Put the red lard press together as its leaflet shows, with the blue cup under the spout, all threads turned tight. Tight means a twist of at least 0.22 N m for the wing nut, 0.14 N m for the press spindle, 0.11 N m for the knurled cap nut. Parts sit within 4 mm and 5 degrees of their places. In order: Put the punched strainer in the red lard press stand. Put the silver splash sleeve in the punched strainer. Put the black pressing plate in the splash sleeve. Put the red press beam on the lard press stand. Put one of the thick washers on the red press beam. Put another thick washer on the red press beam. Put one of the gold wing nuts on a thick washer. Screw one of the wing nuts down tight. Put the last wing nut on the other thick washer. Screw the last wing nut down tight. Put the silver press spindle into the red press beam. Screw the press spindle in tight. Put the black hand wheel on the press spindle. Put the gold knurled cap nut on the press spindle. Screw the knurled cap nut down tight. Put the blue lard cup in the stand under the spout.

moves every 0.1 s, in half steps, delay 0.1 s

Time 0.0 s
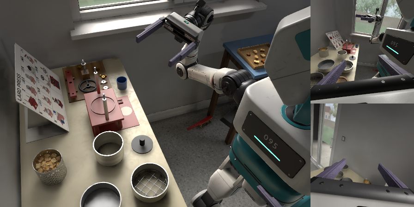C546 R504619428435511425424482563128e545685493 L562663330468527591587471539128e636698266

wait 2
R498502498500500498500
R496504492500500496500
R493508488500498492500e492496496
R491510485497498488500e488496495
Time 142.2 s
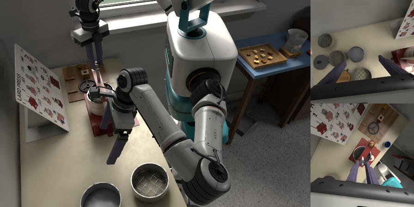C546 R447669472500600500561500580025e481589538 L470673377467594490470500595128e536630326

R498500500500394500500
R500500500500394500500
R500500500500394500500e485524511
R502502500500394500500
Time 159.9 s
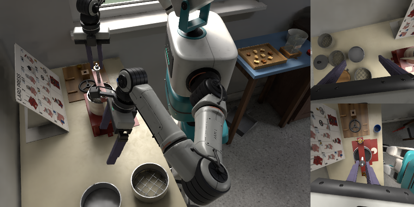C546 R447672472499600500599501510026e484585535 L470673377467594490470500595128e536630326

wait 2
R500482500
R500460500500498500540
R494440504498494504540
R487432513495492512540
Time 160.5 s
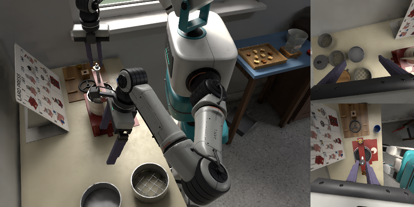C546 R447668472499600500599501511026e485584535 L470673377467594490470500595128e536630326

R472450534489488525540
R457478555488484535540
R448504569494480534540e522526595
R445522576502476530538e507542586
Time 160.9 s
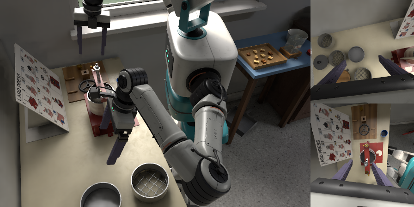C546 R441657479482598493596519519084e493582547 L470673377467594490470500595128e536630326

R447544577509474519500e494552570
R453562575515472509500e483558555
R458578569516470505500e475566546
R464588562516468505500e476566540
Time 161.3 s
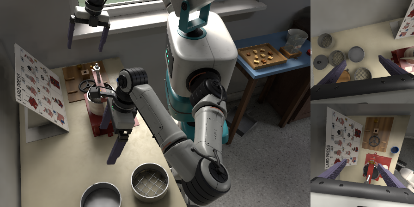C546 R430666496469595492587531539122e492593563 L470673377467594490470500595128e536630326

R467596556516466505500e478564533
R471604550518464505500e478568527
R475608544516464503500e478576525
R476610540516466503500e481570519
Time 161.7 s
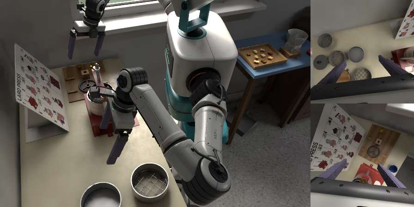C546 R423687508468595496572527564122e487608571 L470673377467594490470500595128e536630326

R476610540516468503500e483562511
R478610539514470495500e482566507
R484612541511472475500e467556482
R490612539509474455500
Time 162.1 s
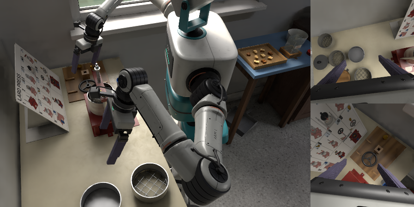C546 R418712517469595499553518583122e482623574 L470673377467594490470500595128e536630326

R495596524505478458500
R501580512500484470500
R502558508501490486500
R500538502
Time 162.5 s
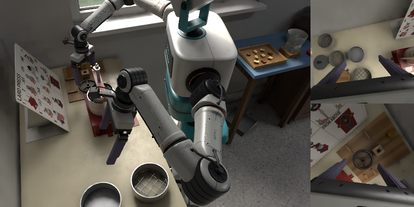C546 R417733523498600500542501591122e473634564 L470673377467594490470500595128e536630326

R498518500500500502500
hold
hold
hold
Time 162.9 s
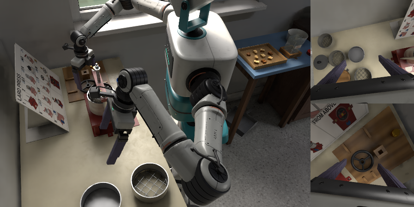C546 R417739524500600500540500591122e472637563 L470673377467594490470500595128e536630326

hold
R500526500
R500550500
R500546500
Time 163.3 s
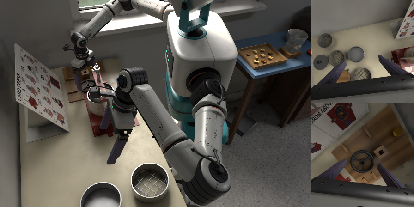C546 R417742524500600500540500591122e471638563 L470673377467594490470500595128e536630326

R500526498
R500510498
hold
hold
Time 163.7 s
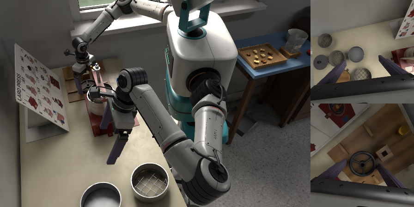C546 R417747524499600500540500591122e470642561 L470673377467594490470500595128e536630326

R502502502500498498500
R502502502500498498468
hold
hold
hold
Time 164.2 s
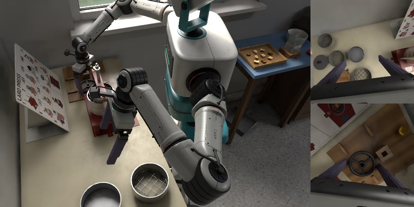C546 R417748524500600500540500592122e470643561 L470673377467594490470500595128e536630326

hold
hold
R500498500
R500482500
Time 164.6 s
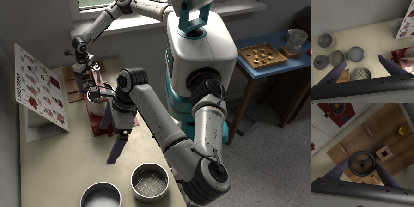C546 R417748524500600500540500592106e470643561 L470673377467594490470500595128e536630326

R498458500500500502500
R494426498499498516500
R492404496500494530500
R492394495502492540500
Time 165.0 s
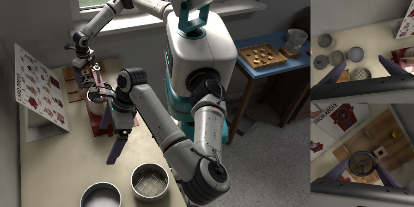C546 R416737524492600500538503592106e473637565 L470673377467594490470500595128e536630326

R494392492503490542500
R499384486502488528500
R507376484503486510500
R509374481504484502500
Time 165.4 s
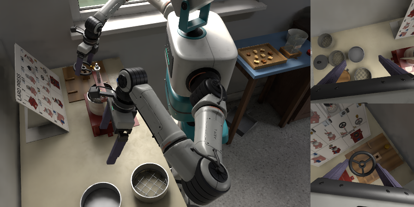C546 R415712522467594500529510595106e483627576 L470673377467594490470500595128e536630326

R511376481504484500500
R513378479504484498500
R514380475504482498500
R520390465502484498500
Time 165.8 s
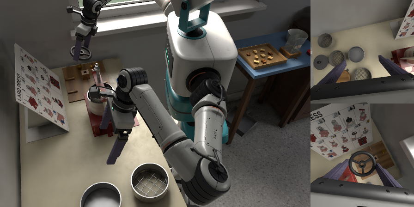C546 R418685518467594499517507598106e487618577 L470673377467594490470500595128e536630326

R525402456502484498500
R529416448500484498500e498458474
R534426440500486498500
R542440429498486498500
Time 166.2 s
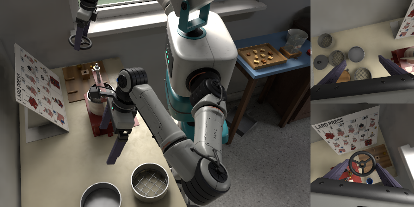C546 R423665508469595496506506600106e487609573 L470673377467594490470500595128e536630326

R547452423498486498500
R553466415498486494500
R558478406499488486500
R562490408506488472500e467468414
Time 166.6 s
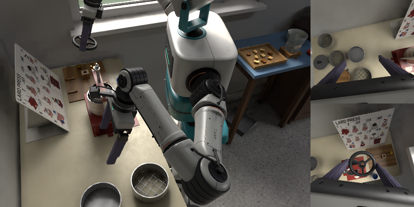C546 R434656490473596492496507600106e485602564 L470673377467594490470500595128e536630326

R563500416512490461500e462474398
R550518435512492465500
R533534458509494477500
R517538483505496490500
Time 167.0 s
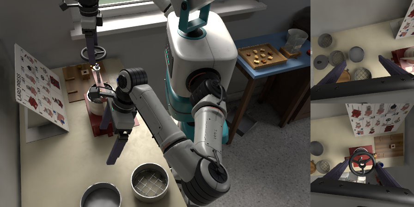C546 R446658473498600499490501599106e477598545 L470673377467594490470500595128e536630326

R506534496
R500518500
hold
R500498500
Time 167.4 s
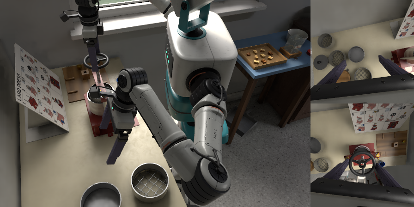C546 R447664472500600500489500599106e474600542 L470673377467594490470500595128e536630326

R500498500
R500500500
R500512500
R500524500
R500522500
R500514500
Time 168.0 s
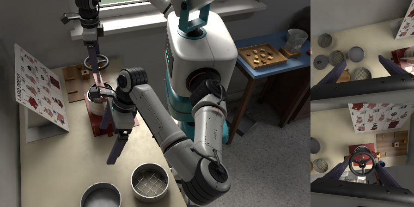C546 R447667472500600500489500599106e473601542 L470673377467594490470500595128e536630326

R500510500
R500510500
R500510500
R500510500
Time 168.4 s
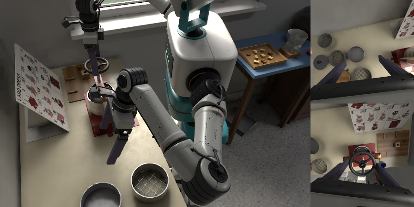C546 R447671472500600500489500599106e473603542 L470673377467594490470500595128e536630326

hold
hold
R502502500500500500514
hold
hold
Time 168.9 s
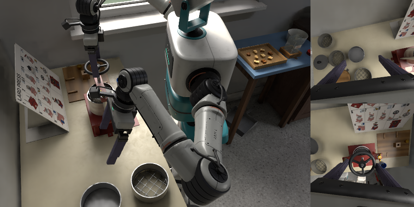C546 R447672472500600500489500599106e472603543 L470673377467594490470500595128e536630326

hold
R500500500
hold
R500496500
R500480500
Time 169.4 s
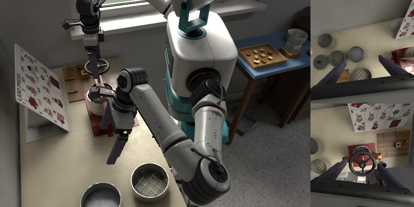C546 R447672472500600500489500599120e472603542 L470673377467594490470500595128e536630326

R498460502498498502460
R493438508497490510460
R483428517493484520460
R470444534490478531500
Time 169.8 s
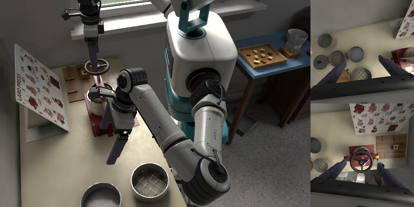C546 R446662473495600498484501599120e474601544 L470673377467594490470500595128e536630326

R457472555490476535500e537504582
R448500571498472530460e533520582
R445520580505466524464e524532571
R445542584515460515500
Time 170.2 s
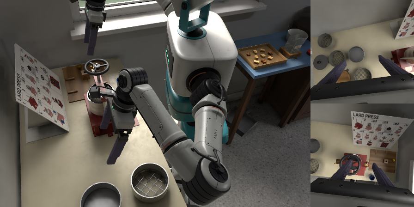C546 R436657486473596491464499593080e482601559 L470673377467594490470500595128e536630326

R447560589521456511500
R447574589524452507500
R451580585526448506500
R453584579526446506500
